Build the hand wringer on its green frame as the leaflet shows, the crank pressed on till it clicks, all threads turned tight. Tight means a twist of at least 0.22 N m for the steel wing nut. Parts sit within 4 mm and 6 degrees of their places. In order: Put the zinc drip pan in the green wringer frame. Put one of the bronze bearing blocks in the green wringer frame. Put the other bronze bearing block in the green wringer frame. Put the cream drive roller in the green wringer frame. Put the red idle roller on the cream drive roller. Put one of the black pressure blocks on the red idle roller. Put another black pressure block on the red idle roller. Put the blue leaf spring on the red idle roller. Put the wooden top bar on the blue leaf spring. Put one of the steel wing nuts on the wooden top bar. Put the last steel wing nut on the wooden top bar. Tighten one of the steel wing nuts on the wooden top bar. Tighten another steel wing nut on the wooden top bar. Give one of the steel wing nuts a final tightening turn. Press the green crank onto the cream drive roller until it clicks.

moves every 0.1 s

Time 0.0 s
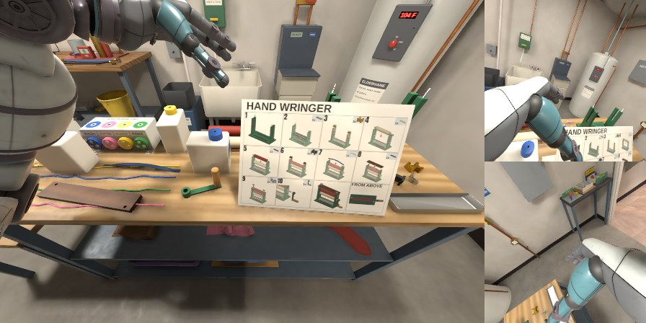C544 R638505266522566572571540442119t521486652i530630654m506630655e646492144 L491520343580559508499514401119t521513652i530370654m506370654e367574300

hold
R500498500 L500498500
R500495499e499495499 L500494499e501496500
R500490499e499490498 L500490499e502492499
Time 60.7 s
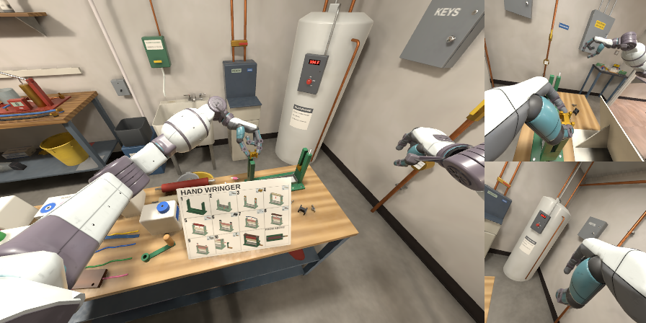C543 R641593359519588543535453581023t522528653i522589655m509554592e662594211 L511617388523568430406498467014t522466653i523419654m509445579e409595330

L500499500e486473507
Le488473507
Le490474507
Le491473507
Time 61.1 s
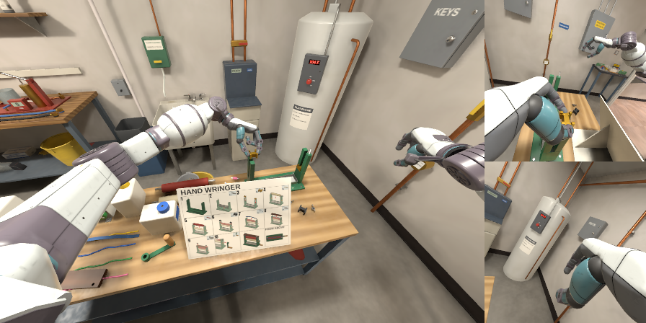C544 R641594359519588543535453581023t522528653i522589655m509554592e662594211 L511617388523568430406498467014t522466653i523419654m509445579e403583333

Le493473507
Le495474507
Le496473506
L500501500e496468508
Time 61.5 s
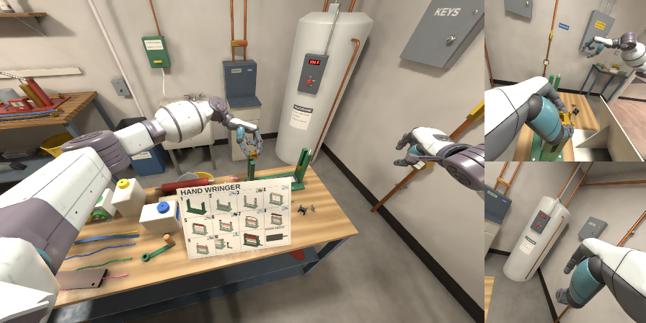C544 R641594359519588543535453581023t522528653i522589655m509554592e662594211 L511617388523567430406498467014t522466653i523419654m509445579e401573336

Le498479505
hold
hold
hold
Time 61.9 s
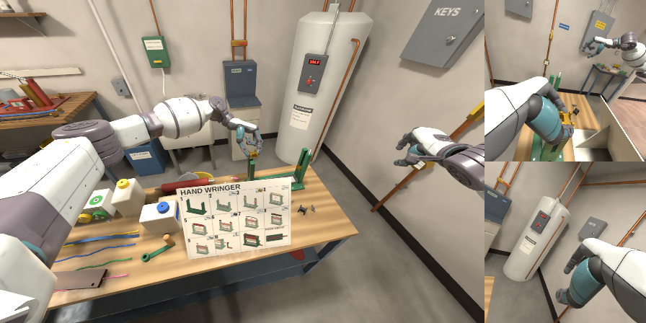C544 R641593359519588543535453581023t522528653i522589655m509554592e662594211 L511617389524568430406498466014t522466653i523419654m509445579e400568337

hold
L499503500
L497506500
L496508501
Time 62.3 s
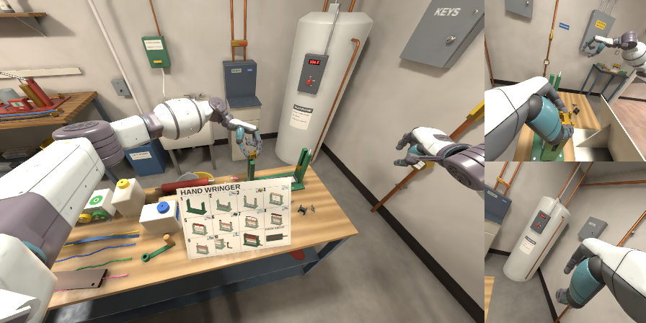C544 R641593359519588543535453581023t522528653i522589655m509554592e662594211 L510618389524568430406498466014t522466653i523419654m509445579e400568336

L496507501
L498504500
hold
L500500500
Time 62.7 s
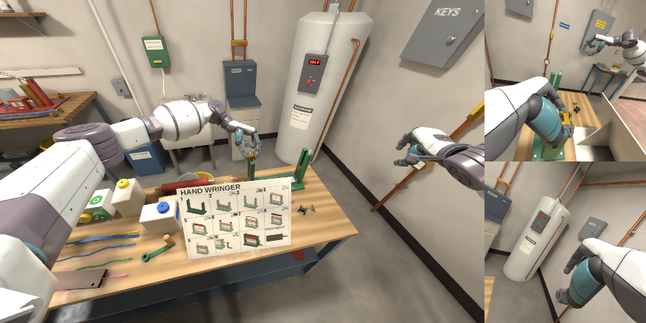C544 R641593359519588543535453581023t522528653i522589655m509554592e662594211 L509620389524568430406498466014t522466653i523419654m509445579e400569336

hold
L500501500
L500504500500501500500
L500507500499501500500
L501508500
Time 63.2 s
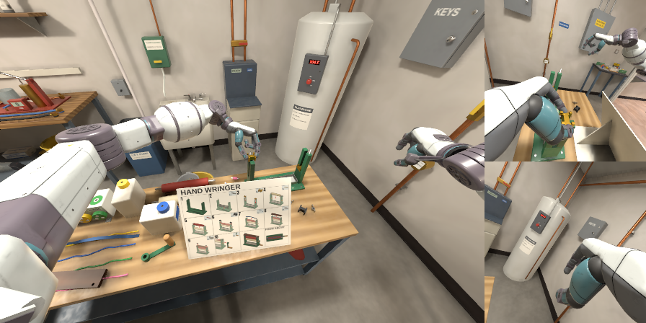C544 R641593359519588543535453581023t522528653i522589655m509554592e662594211 L509622389523567430406498467014t522466653i523419654m509445579e401571336

L501506500
hold
hold
hold
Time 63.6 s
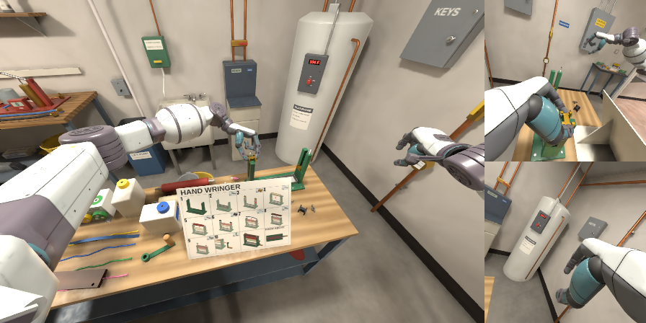C544 R641593359519588543535453581023t522528653i522589655m509554592e662594211 L509623389523567429406498467014t522466653i523419654m509445579e402572336

L500511500
L500521500e505508501
L500527500e506511500
L500524501e506511499
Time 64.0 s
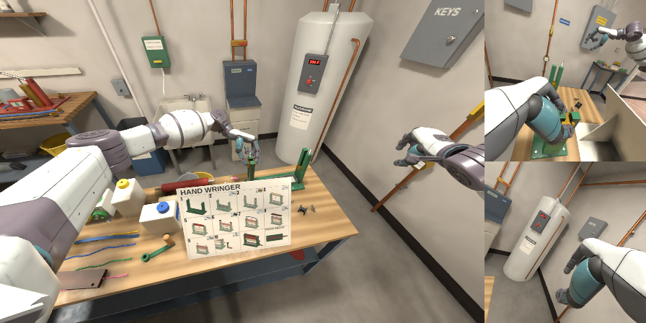C544 R641593359519588543535453581023t522528653i522589655m509554592e662594211 L509632389523567429406498467014t522466653i523419654m509445579e403575336

L500524500e506511499
L500524500e506511499
L500525499e506512499
L500524500e506511499
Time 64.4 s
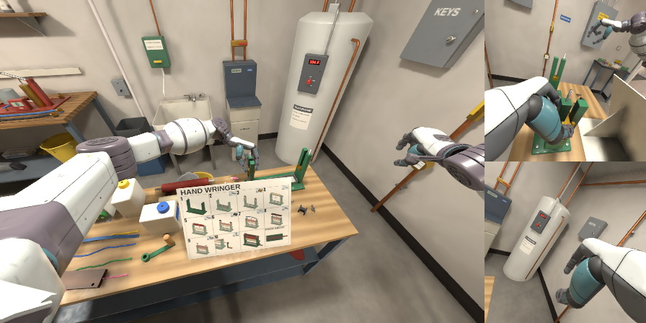C544 R641593359519588543535453581023t522528653i522589655m509554592e662594211 L509643388523567429406498467014t522466653i523419654m509445579e406580336

L500524500e507511499
L500523500e507511498
L501517500e506509499
L500512500e504506499
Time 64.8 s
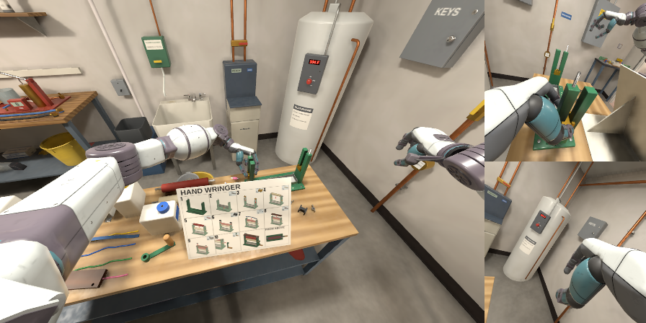C544 R641593359519588543535453581023t522528653i522589655m509554592e662594211 L509652388523567429406498467014t522466653i523419654m509445579e409584335

L500507500e501503499
hold
hold
hold
hold
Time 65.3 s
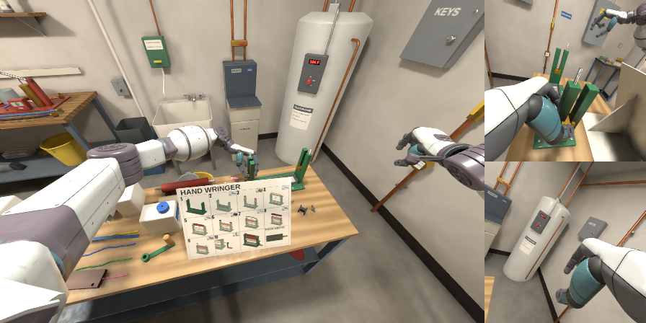C544 R641593359519588543535453581023t522528653i522589655m509554592e662594211 L509653389523567430406498467014t522466653i523419654m509445579e409585335

L500501500500501500500t502479494i503520494
Lt501493498i501507498
Lt500501500i500499500
hold
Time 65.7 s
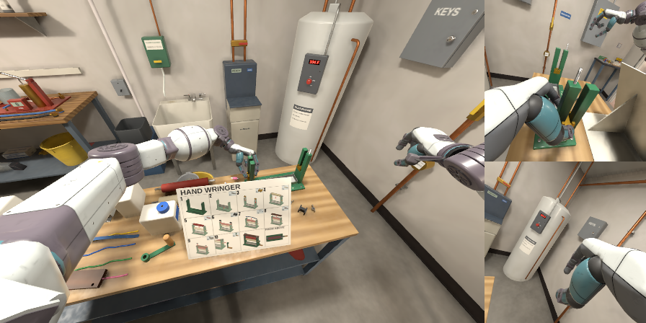C543 R641593359519588543535453581023t522528653i522589655m509554592e662594211 L509653389522567429405498468017t522469653i523417654m509445579e410585335

hold
L500500500t500501500i500499500
Lt500503500i500498500
Lt499505500i499495500m500501504
Lm500501508
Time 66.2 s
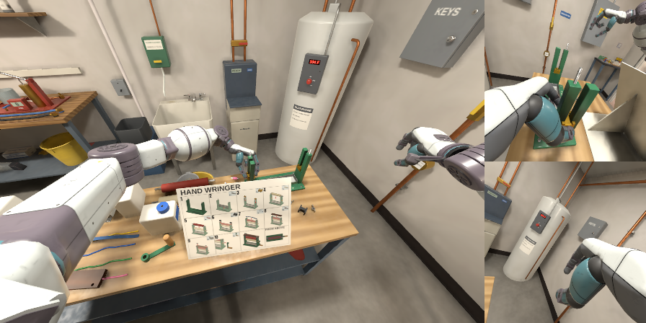C544 R641593359519588543535453581023t522528653i522589655m509554592e662594211 L509653388522567429405498468021t522471653i523414655m509445580e410585335

Lt499502500m500502509
L500498501m500500508
L498490507m500500506
L496480513m500500503
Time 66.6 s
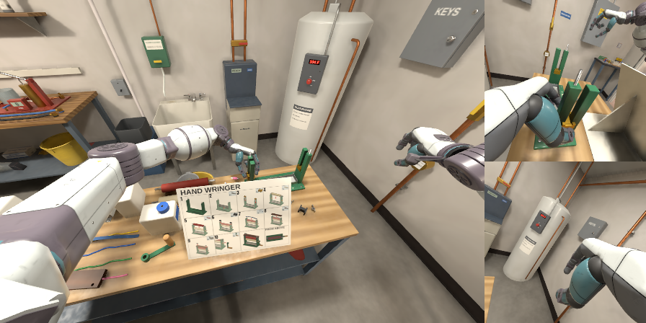C544 R641593359519588543535453581023t522528653i522589655m509554592e662594211 L509651390522567429405498468024t521473653i522411655m509446590e410584335

L495472517m500499502
L494470518e506483507
L494469521e508481509
L494470522e511483509
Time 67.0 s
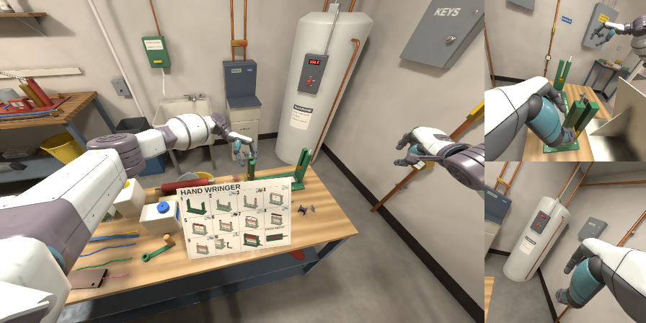C543 R641593359519588543535453581023t522528653i522589655m509554592e662594212 L506638398523567430405498468025t521473653i522411655m509446592e412578339

L494478519e511489507
L495481516e510490506
L497490509
hold
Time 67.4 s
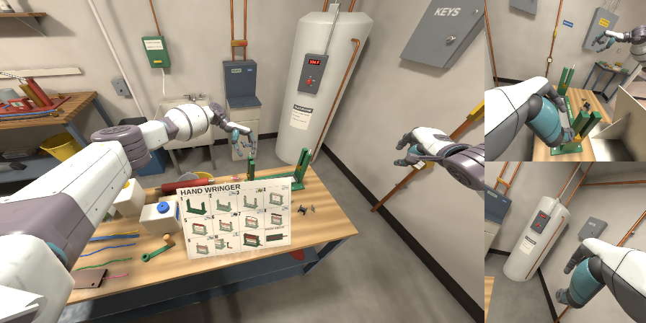C544 R641593359519588543535453581023t522528653i522589655m509554592e662594211 L504631405523567429405498468025t521473653i522411655m509445592e416574341

hold
hold
hold
Lt500504501i501494501m499500505
Lt500516502i501482502m498494527
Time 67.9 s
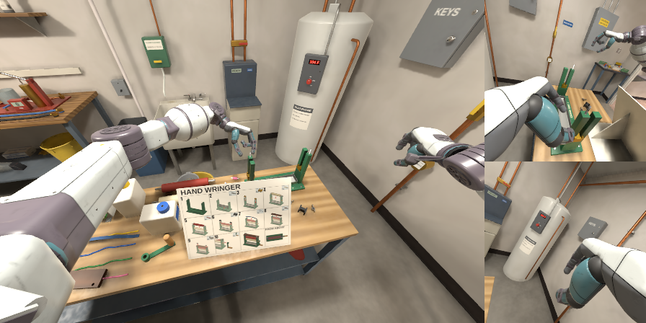C544 R641593359519588543535453581023t522528653i522589655m509554592e662594211 L504630405523567429405498468026t521474653i522410655m509446593e416574341

Lt500526502i508468501m497466553
Lt500534498i506471499m500438553
Lt500526496i507481497m502438532
Lt500515497i506490498m502459510
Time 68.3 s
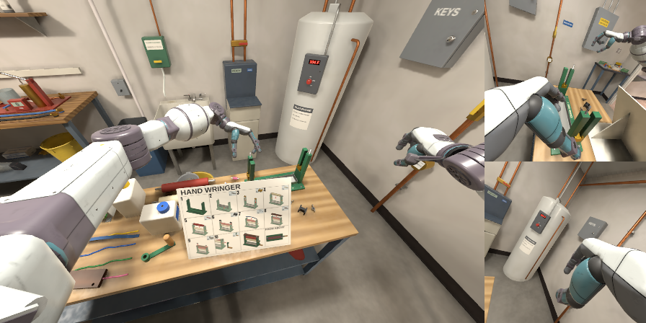C544 R641593359519588543535453581023t522528653i522589655m509554592e662594211 L504630405522567429405498468105t521508653i529375655m507391654e416574341

Lm502479501
hold
Lm500495499
Li500499500
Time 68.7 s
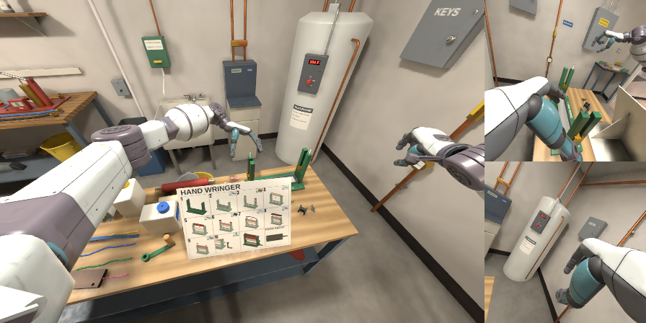C544 R641593359519588543535453581023t522528653i522589655m509554592e662594211 L504630405523567429405498468119t521514652i534371654m509370655e416574341

hold
hold
hold
L490503496501495501500t500494502i500502501m500502500
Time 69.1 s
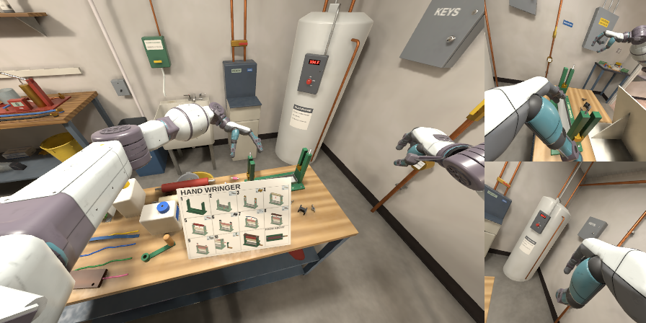C544 R641593359519588543535453581023t522528653i522589655m509554592e662594211 L504630405523567429405498468119t521514652i534370654m509369655e416574341

L480505491502490503500t500490502i500505501m500506500
L469507487502486504500t500488501i500508501m500509500
L465508484503484503500t500488500i500509500m500510500e437493473
L463510483503483504500t500491500i500510500m500510500
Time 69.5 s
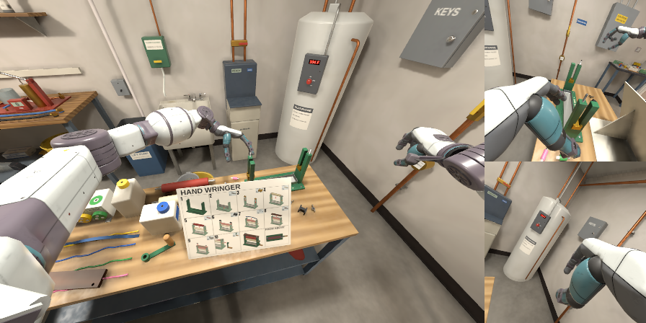C544 R641593359519588543535453581023t522528653i522589655m509554592e662594211 L494634400531571437413494451101t521501654i534379655m509378655e394572332

L465509483503482504500t500491500i500510500m500511500
L466510483503482504500t500490500i500510500m500511500
L465510483503483504500t500489500i500511500m500511500
L464510484504483505500t500490500i500511500m500511500e457484466
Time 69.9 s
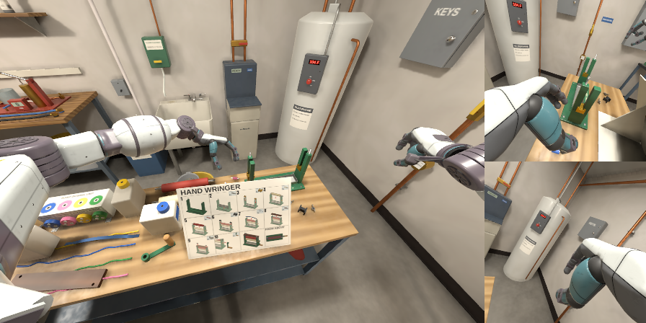C544 R641594359519588543535453581023t522528653i522589655m509554592e662594211 L479638393541576450430492429076t521489654i534392655m509392655e370568317

L465511483503483505500t500491500i500511500m500511500e461482467
L466511483503483504500t500500499i500501500m500501500e465483467
L466514483503484505500t501490499i500505500m500505499
L466512484504484505500t500501500i500503500m500503500
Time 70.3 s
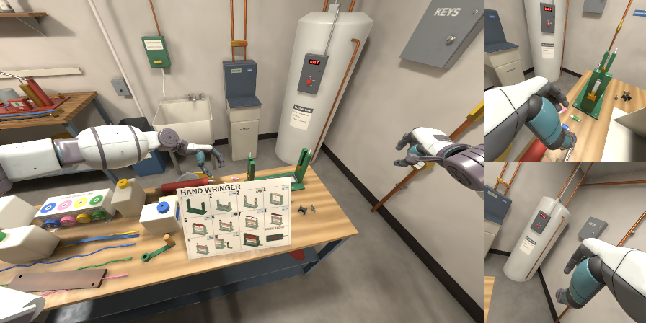C544 R641593359519588543535453581023t522528653i522589655m509554592e662594211 L464643386547581465451491413062t522482653i534400655m509400654e355560303

L466513483503483505500t500498500i500504500m500505500
L467513483503484504500t500493499i500505499m500504499
L469512485503484504500t500499500i500501500m500501500
L470514485503485505500t500501500
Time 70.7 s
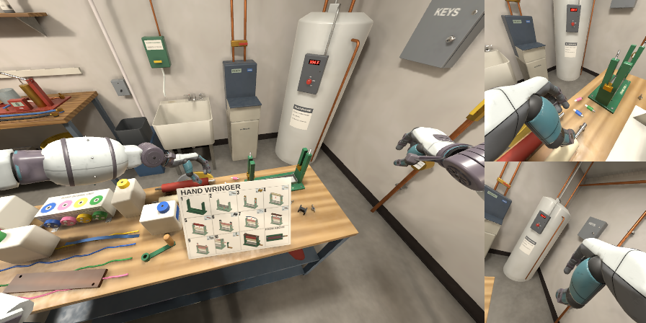C543 R641593359519588543535453581023t522528653i522589655m509554592e662594211 L450649379548586481474493404050t522476653i534406654m509405654e345555289

L472514485503485505500
L471515485503485504500
L468516485503484504500
L467516484503483505500
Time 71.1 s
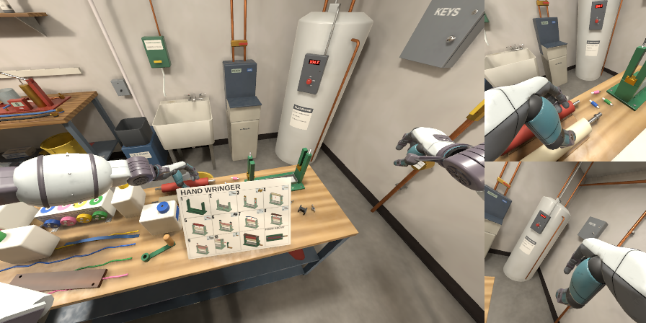C544 R641594359519588543535453581023t522528653i522589655m509554592e662594211 L437655373545589496497497400054t522479653i534404655m509404654e339556277

L468516484503483505500
L472515486503485504500
L478512489503488503500
L486507493502492502500
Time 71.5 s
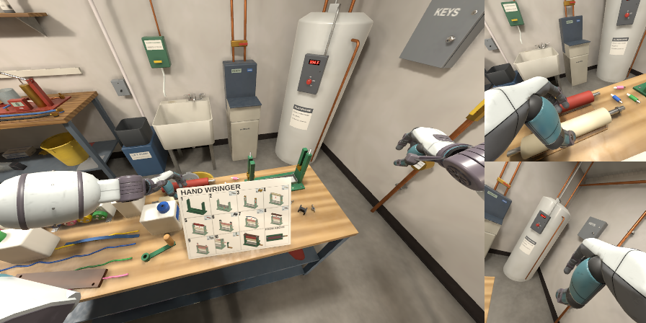C543 R641593359519588543535453581023t522528653i522589655m509554592e662594212 L424661367539591509519501402054t522479653i534404655m509404654e336557268

L494503498
hold
hold
hold
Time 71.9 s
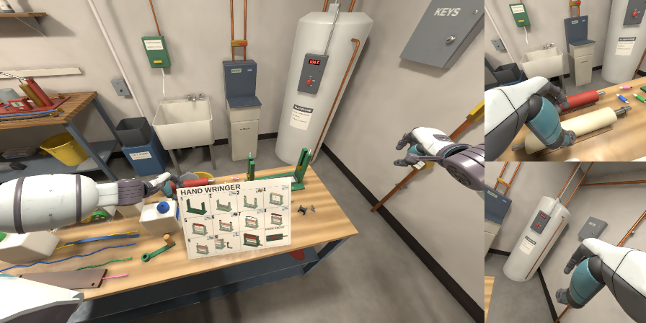C544 R641593359519588543535453581023t522528653i522589655m509554592e662594211 L423662366538592511522502402054t522479653i534404655m509404654e335556267

L504510498499499501500
L507519497
L507520498
L504516500
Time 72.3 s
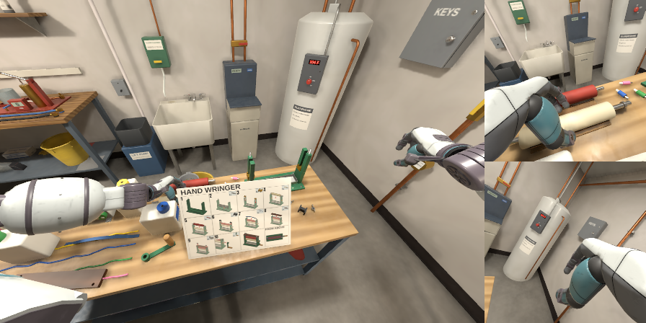C544 R641594359519588543535453581023t522528653i522589655m509554592e662594211 L425668366538592510523502403054t522479653i534404655m509404654e337560270

L503513500
L503510500
L502506500
hold
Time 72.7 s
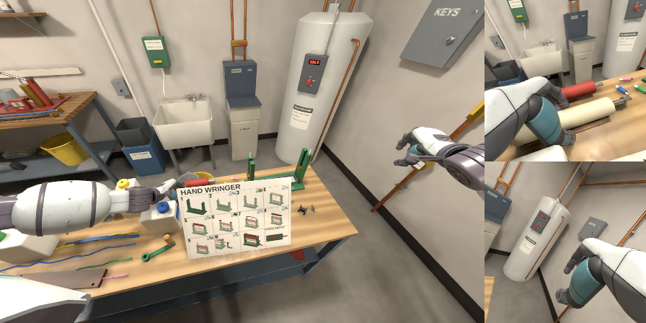C543 R641593359519588543535453581023t522528653i522589655m509554592e662594212 L426673366538592510523501403054t522479653i534404655m509404654e338563272

hold
Lt500499500i500502500m500501500
Lt500496500i500505500m500505500
Li500505500
Lt500496500i500506500m500505500
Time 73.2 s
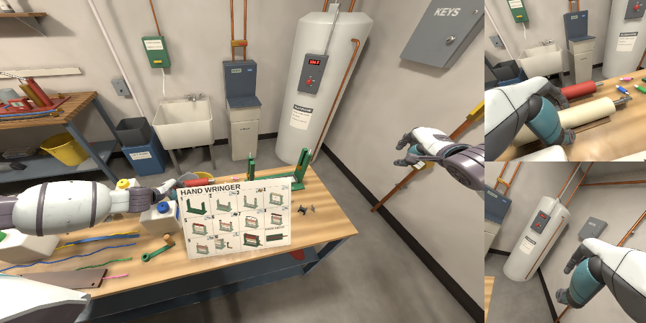C544 R641593359519588543535453581023t522528653i522589655m509554592e662594211 L426673366537592510523502403048t522477653i534408655m509408654e338562272

Lt500497500i500506500m501500500
Lt500497500i500501500m500499500
Lt500497500
Lt500497500i500499499
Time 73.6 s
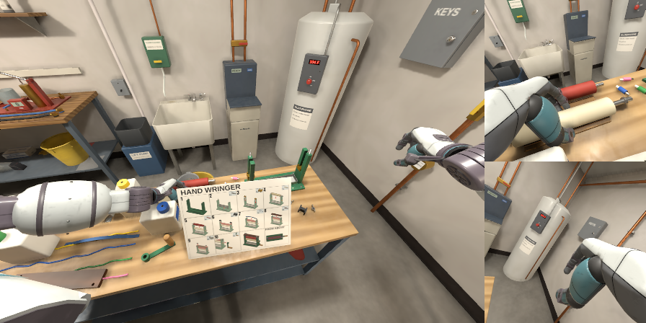C544 R641593359519588543535453581023t522528653i522589655m509554592e662594211 L426673366537592510523502403044t522473653i534410655m509408655e338562272

Lt499496500
hold
Lt500496499i499503499m500503499
Lt502483496i499510498m500510497
Lt503471491i498516497m500516495
Lt503467489i498518496m499517495
L500499500t503467489i498518496
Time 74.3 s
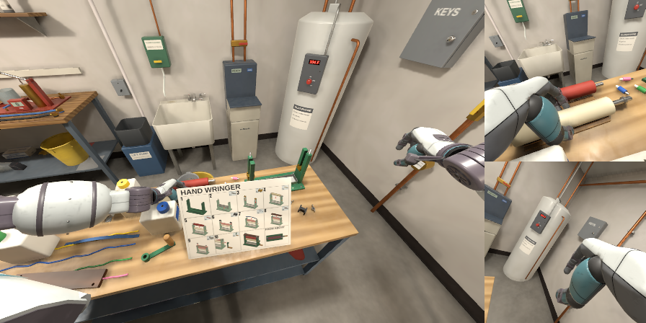C544 R641593359519588543535453581023t522528653i522589655m509554592e662594211 L426673366538592510523502403038t522469652i533411654m509409654e338563272

L500493500
L500487500m500517495
L500483501t504467489
L501484500
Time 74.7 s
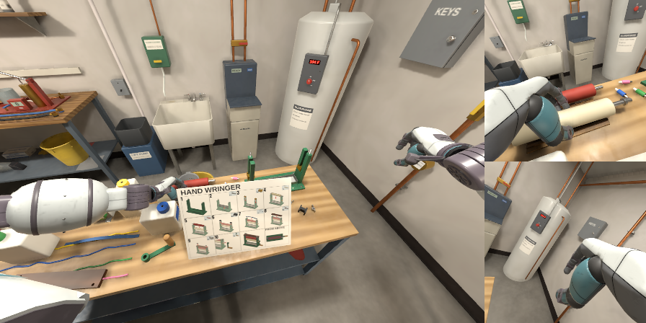C544 R641593359519588543535453581023t522528653i522589655m509554592e662594211 L426668366537592510523501403038t521469653i533411654m509409654e338561271

L500487499
hold
hold
hold
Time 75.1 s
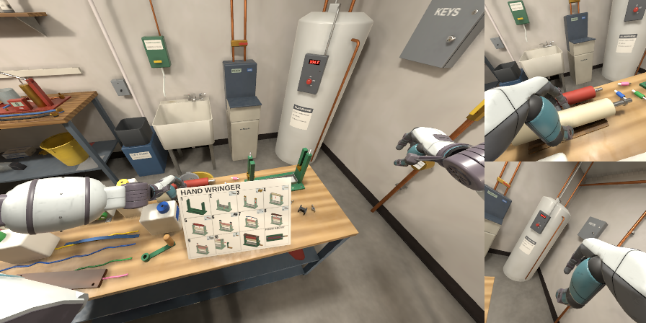C544 R641593359519588543535453581023t522528653i522589655m509554592e662594211 L426667366537592510523501403038t521469653i533411654m509409654e337560270

L505484503500500499500
L510469506500500497500
L517457507500500496500
L522454506499500496500
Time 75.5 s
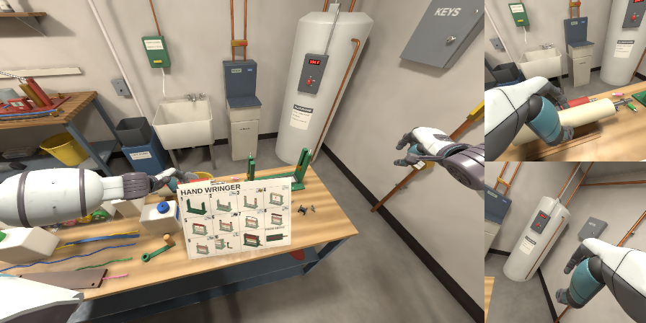C544 R641593359519588543535453581023t522528653i522589655m509554592e662594211 L432654368541591510523500403038t521469653i533411654m509410654e336557269

L526451505500500497500
L528453504500500497500
L531456502500500497500e504495511
L534457502501499497500e506496516
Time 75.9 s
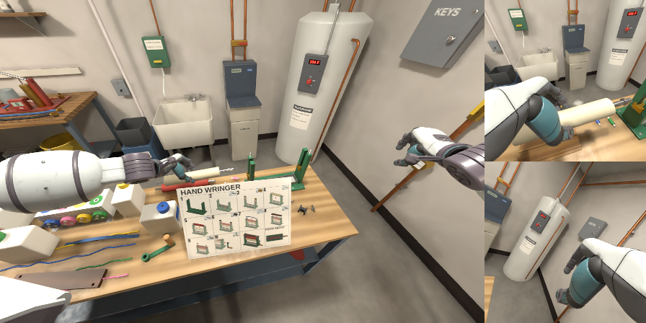C544 R641593359519588543535453581023t522528653i522589655m509554592e662594211 L445634370545589510524499403038t521469653i533411654m509410654e337555272

L537459501e509499521
L540462501e512502526
L543465503501499499500e517504533
L546471503e521506538
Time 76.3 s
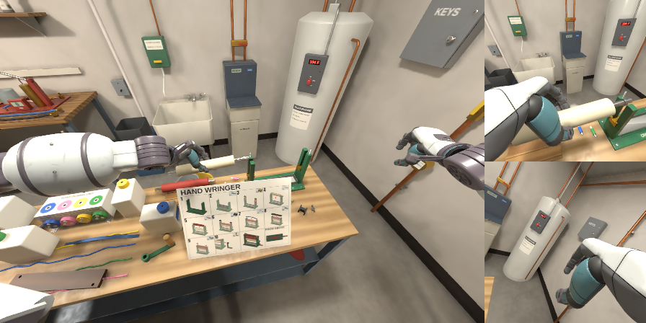C544 R641593359519588543535453581023t522528653i522589655m509554592e662594211 L462619371546588512526500403038t521469653i533411654m509410654e342556284

L548475504500499500500e527508543
L550476506e532506546
L550481506500499501500e537506548
L551483507t506467489e541506547
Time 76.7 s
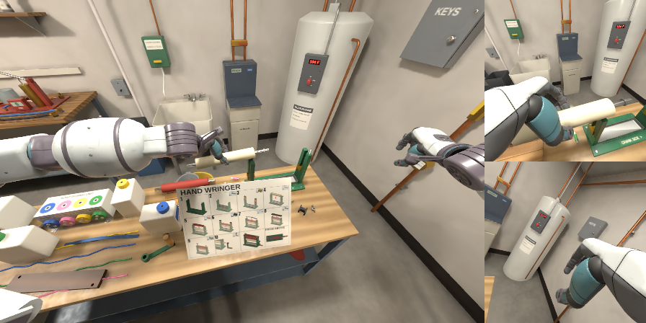C544 R641593359519588543535453581023t522528653i522589655m509554592e662594211 L484611374545589512527500404038t521469653i533411654m509410654e356559304

L552484508501499501500e545504546
L552486510501498502500e549503545
L552490510e551502542
L552491511500499502500e552501539
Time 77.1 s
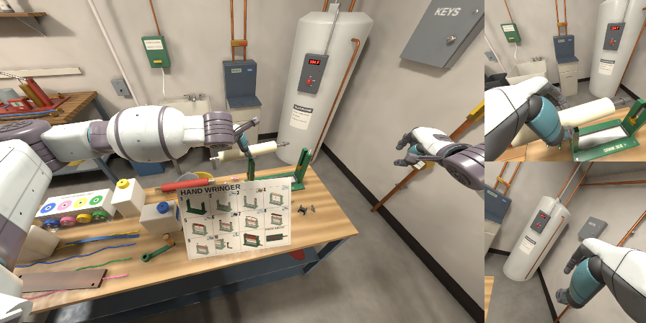C544 R641593359520588543535453581023t522528653i522589655m509554592e662594211 L507606380542590514529501404038t522469653i533411654m509410654e376561323

L552493511500499502500e553501535
L552495512e554501530
L551498514501500501500e552502526
L548505515501500502500e551505521
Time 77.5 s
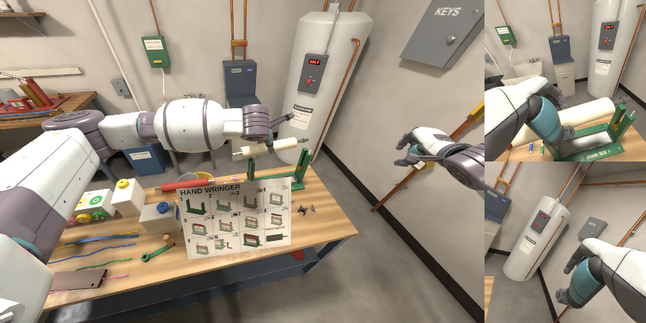C544 R641593359520588543535453581023t522528653i522589655m509554592e662594211 L529606386540591513530501405038t522469653i533411654m509410654e400561337

L542516517501502501500e543509515
L534524518501503500500e532511509
L520529515501504500500e519514504
L509523510501504500500e507512499
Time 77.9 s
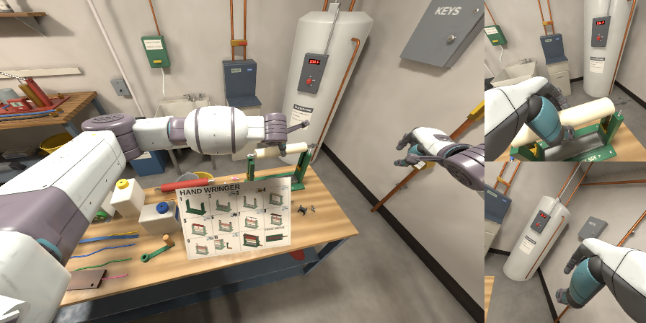C544 R641593358519588543535453581023t522528653i522589655m509554592e661594211 L542617393538592512525502403038t523469653i533411654m509410654e414566342

L501512505501502499500e500507498
L498502501e498502499
Le498500499
hold
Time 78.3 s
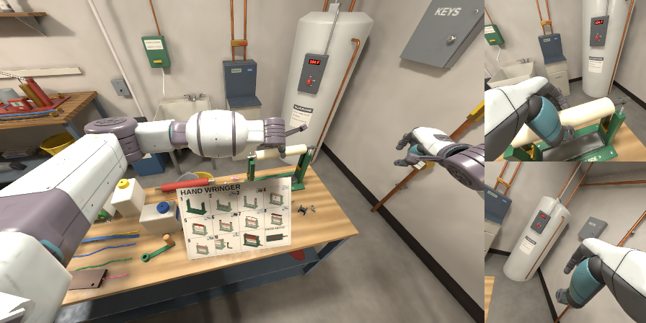C544 R641593359519588543535453581023t522528653i522589655m509554592e662594211 L543620394539591512524502403038t523469653i533411654m509410654e415568342

L499498499
L499504498500501499500
L499508498
L498508498501501499500
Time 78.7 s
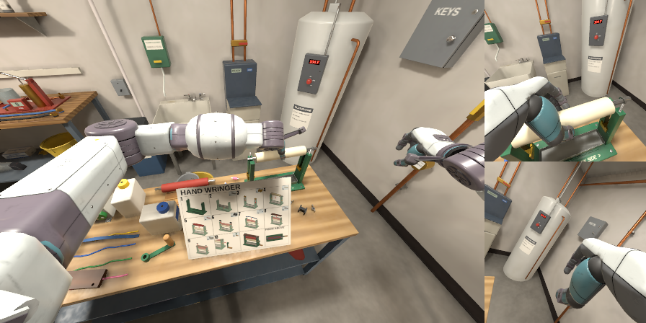C544 R641594359519588543535453581023t522528653i522589655m509554592e662594211 L543623393540591512523502403038t523469653i533411654m509410654e414570341

L499505499t503466489i499517496m499516495
hold
hold
L499498499
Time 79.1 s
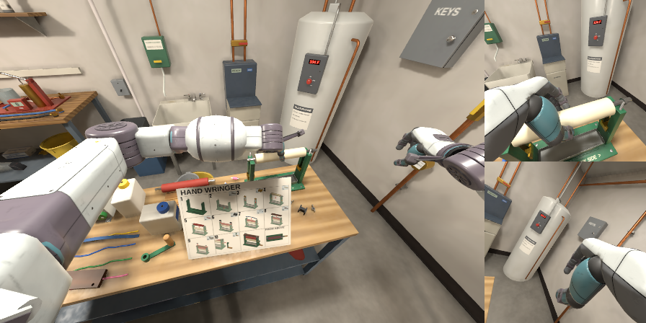C544 R641593359519588543535453581023t522528653i522589655m509554592e662594211 L543624393540591512523503403038t522469653i534411654m509410654e414571341

hold
hold
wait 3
L499496499
hold
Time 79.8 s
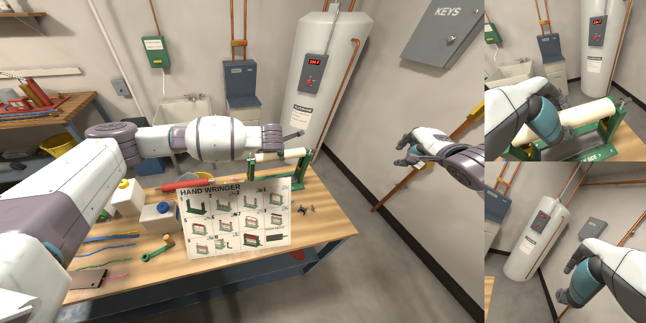C544 R641594359519588543535453581023t522528653i522589655m509554592e662594211 L542624393540591512523503403038t522469653i534411654m509410654e414571341

hold
L500498500
L500503500
L499512499e501505499
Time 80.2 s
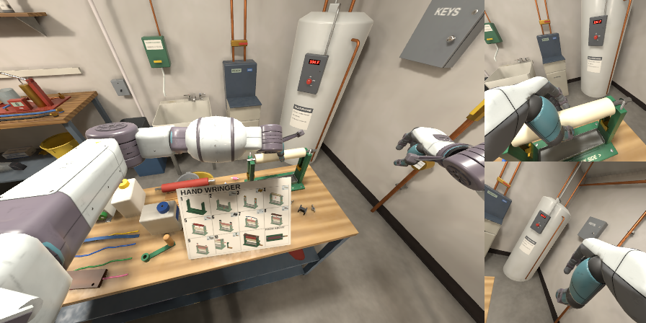C544 R641593359519588543535453581023t522528653i522589655m509554592e662594211 L542626394540591512523503403038t522469653i534411654m509410654e414572341

L499520498e501508498
L500523499e502511498
L500523499e502512497
L500524499e502512497
